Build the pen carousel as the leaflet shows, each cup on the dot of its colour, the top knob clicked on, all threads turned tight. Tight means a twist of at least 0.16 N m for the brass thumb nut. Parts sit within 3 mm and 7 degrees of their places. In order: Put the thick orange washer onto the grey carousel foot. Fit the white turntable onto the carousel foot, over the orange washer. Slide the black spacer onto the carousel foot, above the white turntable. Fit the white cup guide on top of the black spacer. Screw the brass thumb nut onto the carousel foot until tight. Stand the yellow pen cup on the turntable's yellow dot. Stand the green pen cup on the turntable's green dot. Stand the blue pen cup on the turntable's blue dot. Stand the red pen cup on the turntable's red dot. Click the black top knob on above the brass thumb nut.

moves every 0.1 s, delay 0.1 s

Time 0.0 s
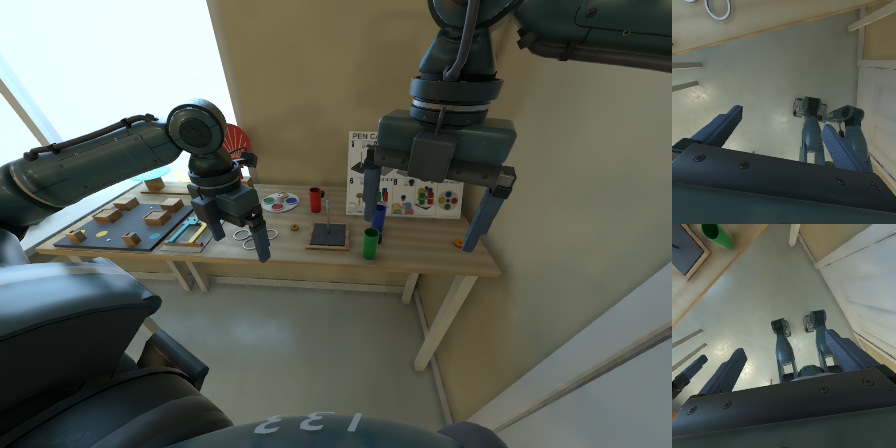C537 R525545307500600499588500452110e585502266 L454574330500600500587500451110e387540304 E529537

hold
L500500501
L501500503501501499500
L503501507503502498500
L505501512505504497500
L508501516508506496500
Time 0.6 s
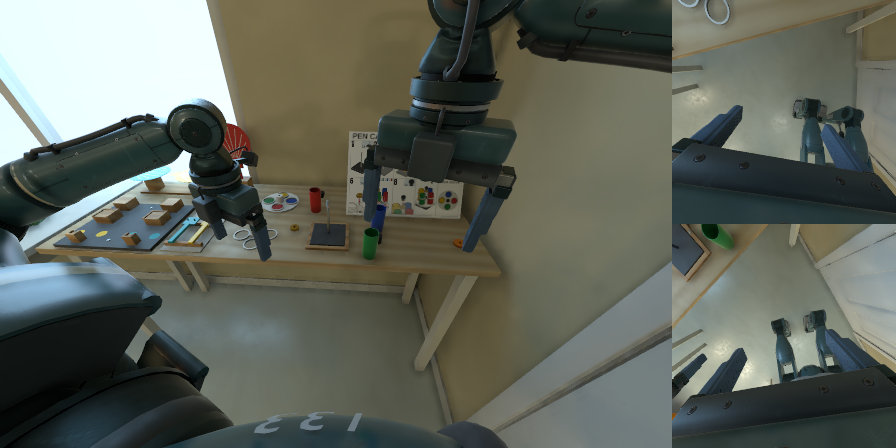C537 R525545307500600499588500452110e585502266 L454575331501600502587500450110e387540304 E529537

L509501521510507495500
L510500526513509495500
L511498531515511495500
L513495535518514496500
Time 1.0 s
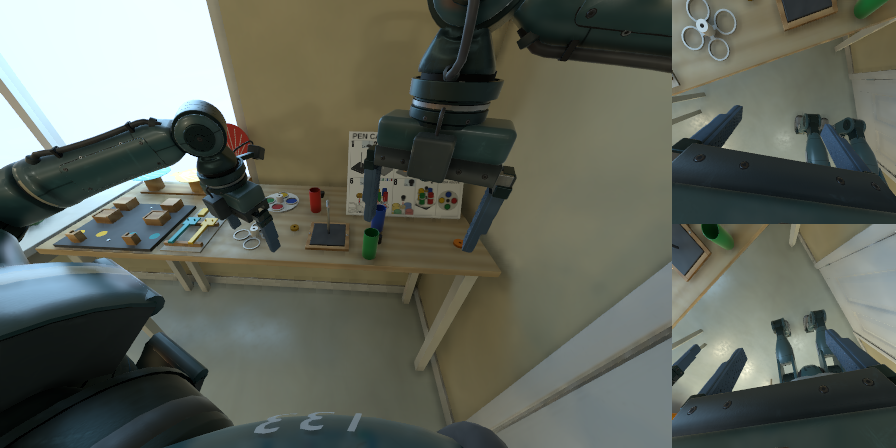C537 R525545307500600499588500452110e585502266 L458575341509598516581502441110e387540304 E529537

L513492539521516497500
L513488542524518498500
L512484545528519500500
L512479545531521503500
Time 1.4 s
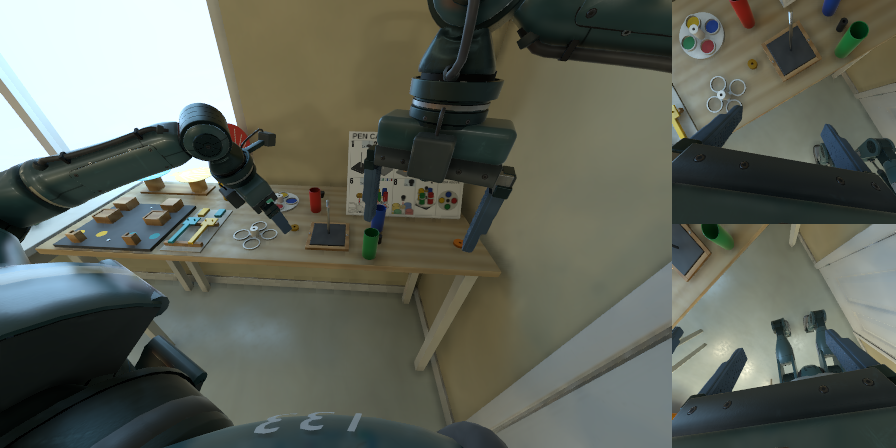C537 R525545307500600499588500452110e585502266 L464572357520589541565519426110e387540304 E529537

L513474544534523507500
L513469542536524510500
L513465538539525514500
L514462532542526518500
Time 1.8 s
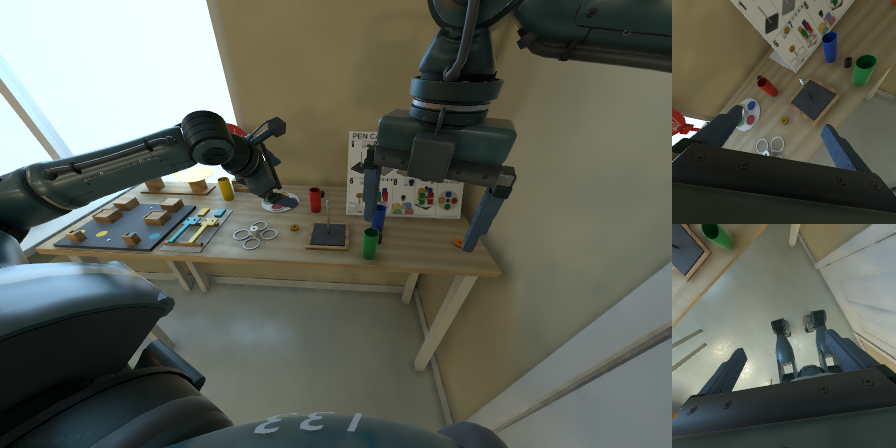C537 R525545307500600499588500452110e585502266 L469561376533563570535561429110e386540304 E529537

L516461524544526522500
L519462515546526526500
L521464505548525530500
L522470496550524532500
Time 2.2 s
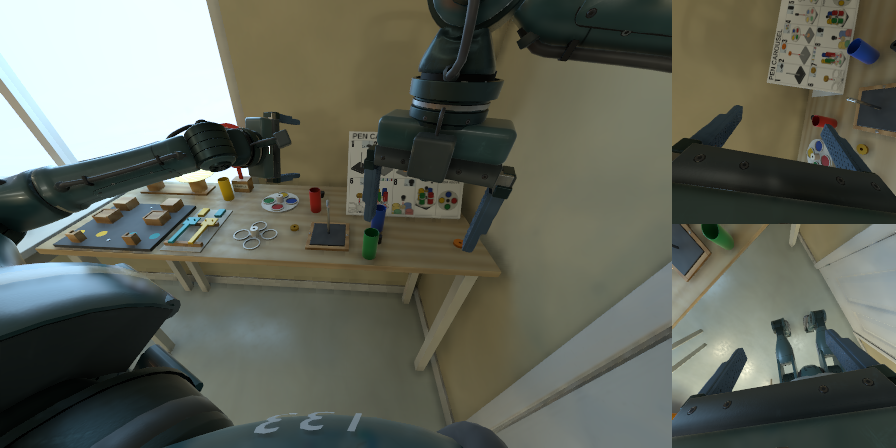C537 R525545307500600499588500452110e585502266 L477544387550525583487597478110e386541303 E529537

L525477487551524534500
L526486479551523535500
L527495473551523534500
L526504468550524533500
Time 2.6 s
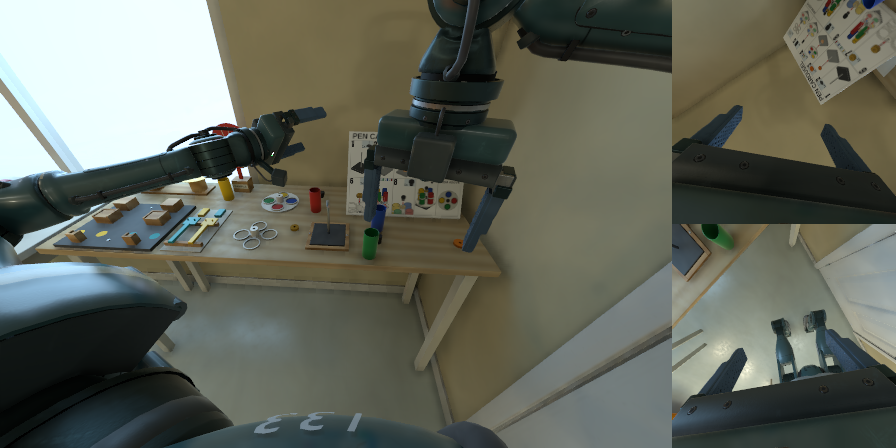C537 R525545307500600499588500452110e585502266 L487534382574498567449564558110e386541303 E529537

L523514466548526532500
L518520466545527530500
L513527468541527529500e505502507
L507531472536526529500e505501509
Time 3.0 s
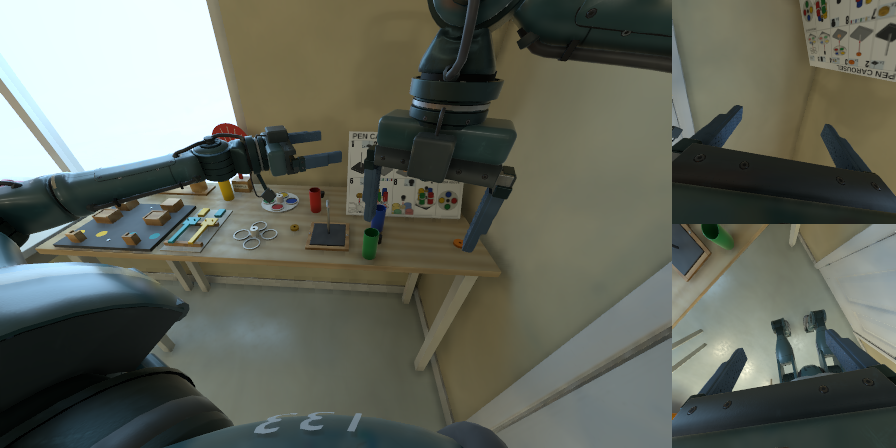C537 R525545307500600499588500452110e585502266 L497540368595502532469483594110e386541304 E529537

Re500499499 L500534478531525528500e507491509
L492535484526525528500e509489511
L483540488528528534500e511487513
L474545493529529540500e512485514
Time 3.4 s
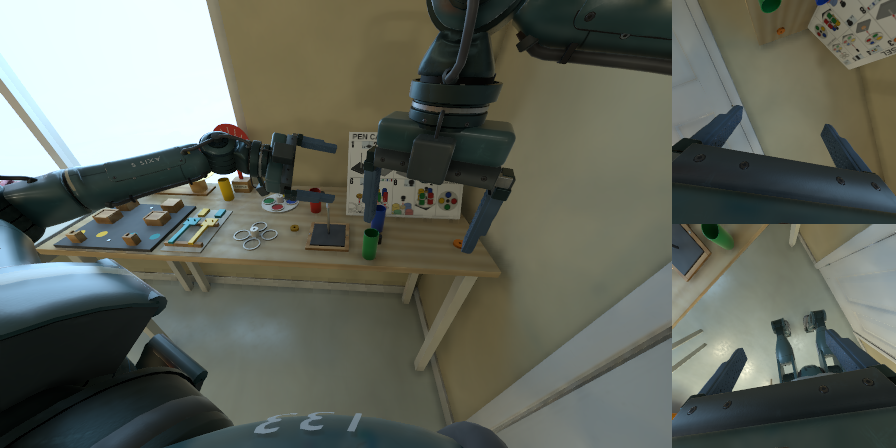C537 R525545307500600499588500452110e585502266 L498551359596527507509443582110e389541307 E529537

L467539502524525538500
L467526508515517531500
L467519511510512528500
L466513513509509526500
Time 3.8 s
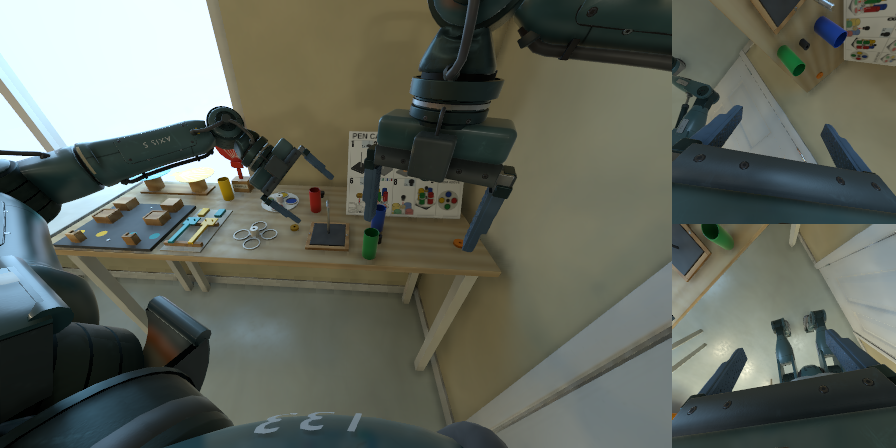C537 R525545307500600499588500452110e585502265 L486567359570571493565441548110e393535313 E529537

L465508513507507525500
L465504513506506523500
L468501513505505521500
L470498511504503519500
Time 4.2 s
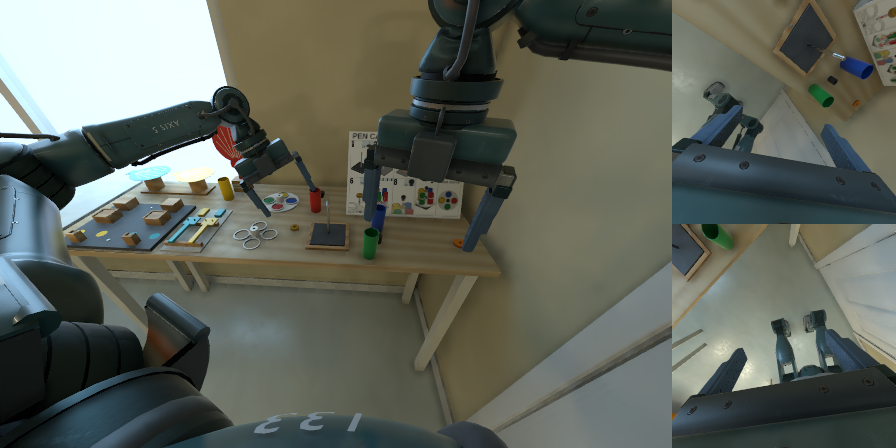C537 R525545307500600499588500452110e585502265 L470570365538592495588465532110e397532316 E529537

L473496509503502517500
L476495508502501515500
L480495507501500513500
L484495505501500510500e504501504
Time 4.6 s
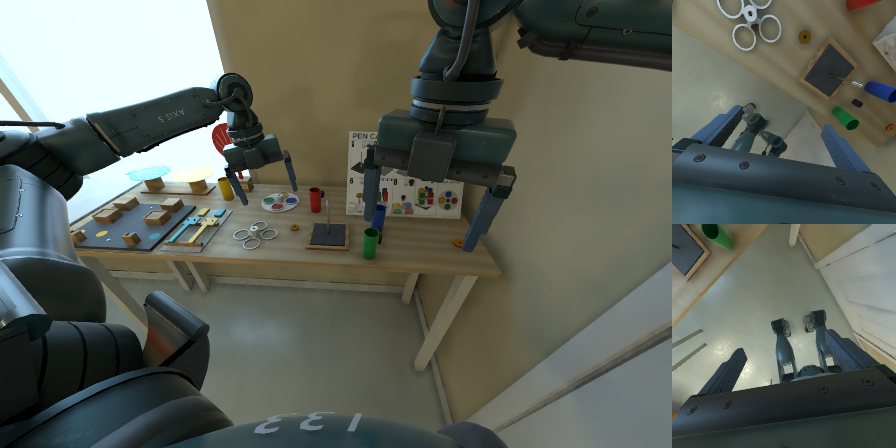C537 R525545307500600499588500452110e585502265 L458569369513599499595488528110e400529318 E529537

L488496503501500507500e503501503
L492497502500500505500e502498501
L496498501e502500502
Le501499501
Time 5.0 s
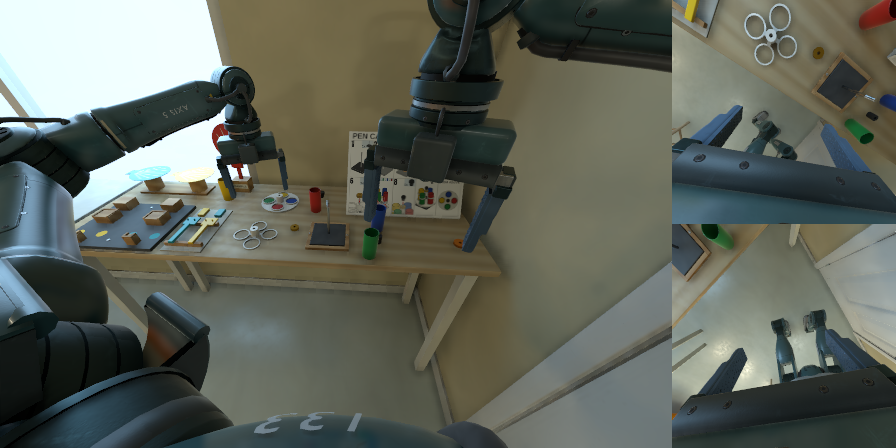C537 R525545307500600499588500452110e585502265 L452567371501600500596499528110e401529319 E529537

hold
hold
hold
hold
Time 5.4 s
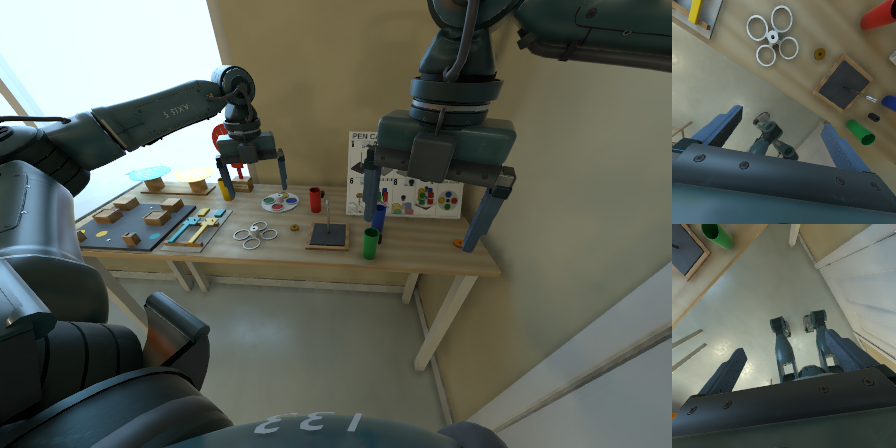C537 R525545307500600499588500452110e585502265 L452567371500600500596500528110e401529319 E529537

B503503502
B508507505
B514512509
B519517512
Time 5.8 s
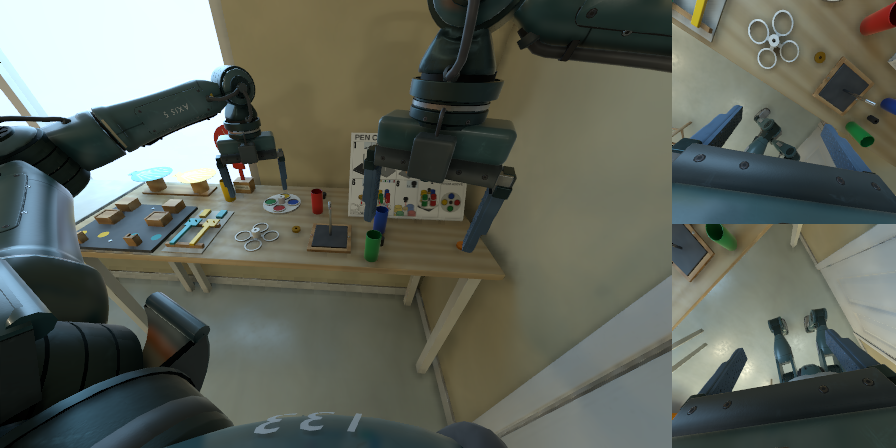C537 R525545307500600499588500452110e586502264 L452567371500600500596500528110e401529319 E529537

B523521515
B527525517
B530528520
B533531522
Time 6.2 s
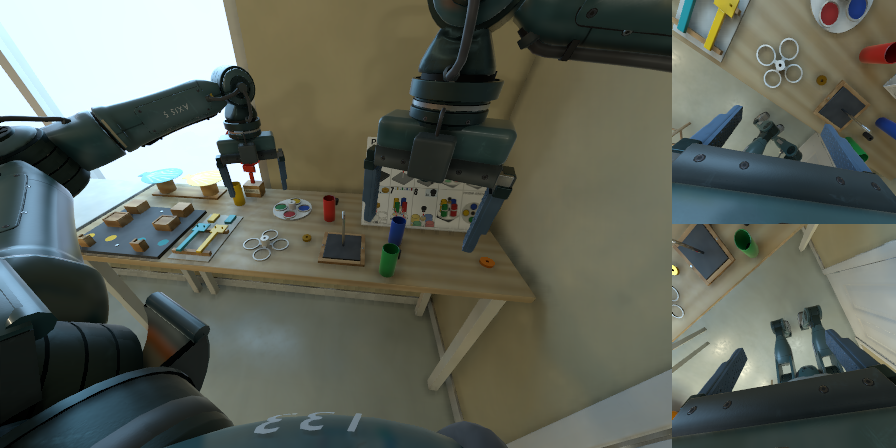C537 R525545307500600499588500452110e586502263 L452567371500600500596500528110e402529318 E529537

B536534524
B538536525
B540537526
B541538527
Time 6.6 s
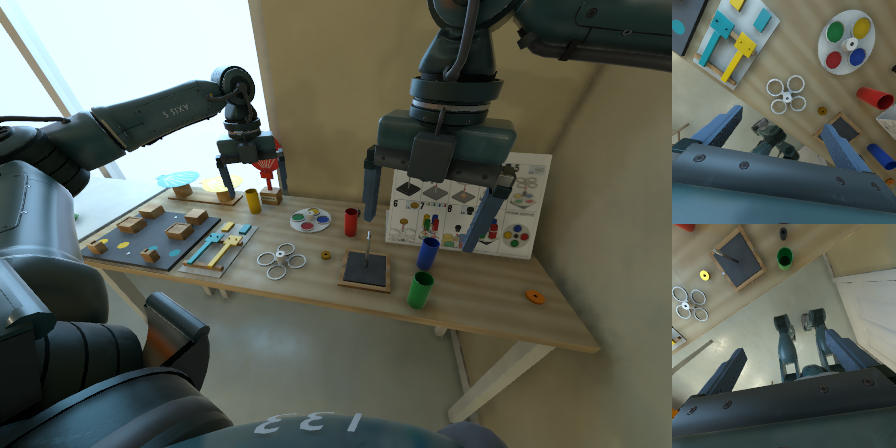C537 R525545307500600499588500452110e586502262 L452567371500600500596500528110e403529317 E529537

B541538527
B541538527
B539537526
B538536525
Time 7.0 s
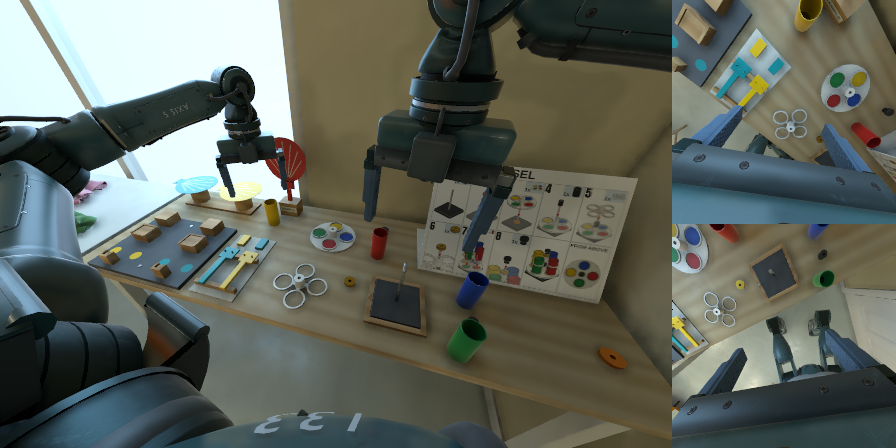C537 R525545307500600499588500452110e586502262 L452567371500600500596500528110e403529317 E529537

B536534523
B533531522
B530527520
B527524517
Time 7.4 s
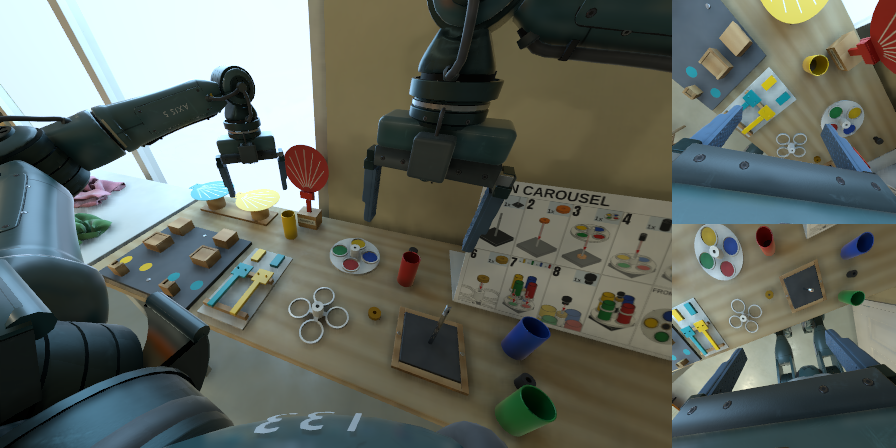C537 R525545307500600499588499452110e586502262 L452567371500600499596500528110e402529318 E529537

B522520514
B518516512
L500499499 B513512509
B508508505
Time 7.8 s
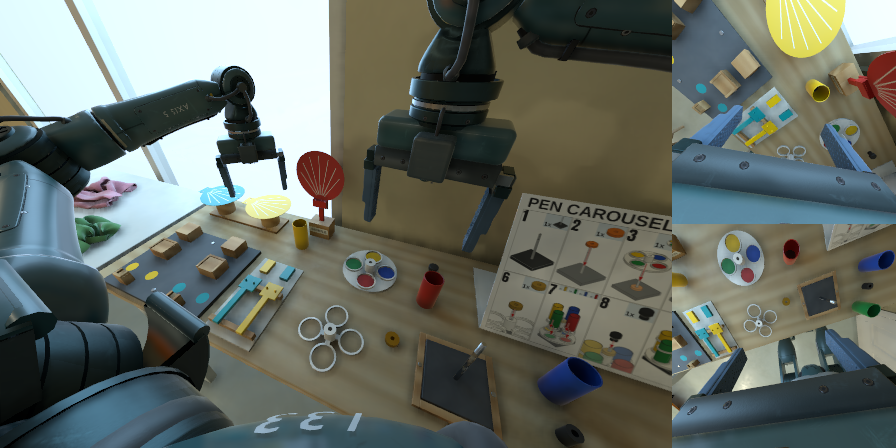C537 R525545307500600499588499452110e586502264 L452567371500600499596500528110e402529319 E529537

hold
hold
hold
hold
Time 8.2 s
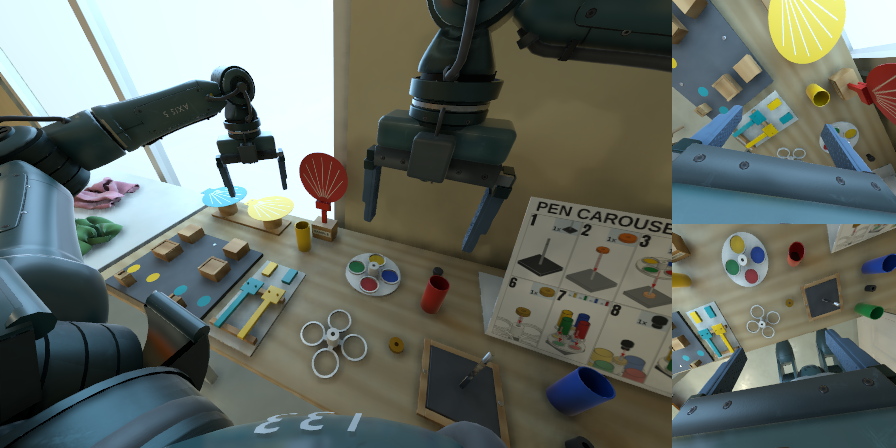C537 R525545307500600499588500452110e585502266 L452567371500600500596500528110e401529320 E529537

hold
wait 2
E491503
E467510
E435519
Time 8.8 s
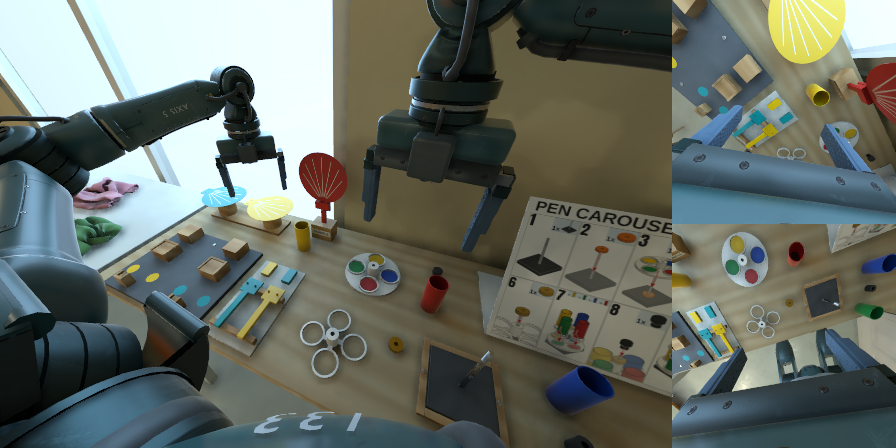C537 R524545307500600499588500453110e585502266 L451567371500600500596500528110e400529319 E528537

E406527
E394531
E402529
E430521
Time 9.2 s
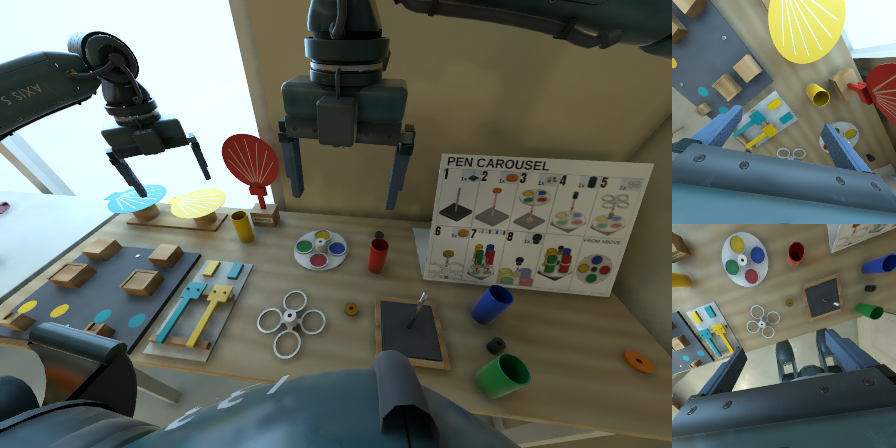C543 R497543312500600499599500485110e568500293 L407565348500600500581500559110e377527282 E509543

hold
hold
hold
hold
